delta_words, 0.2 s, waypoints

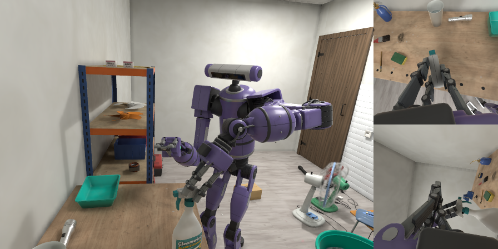R -74 316 811, -16 -35 -92, 5 93 -36, 0. L 30 389 628, -55 79 -27, -45 -1 89, 24. Camera 1529, 1 26 97, 100 -5 0

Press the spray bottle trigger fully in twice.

R left 5 down 50 near 126 tipaway 22 ccw 2 tipleft 7 L down 2 tipright 1 close 24
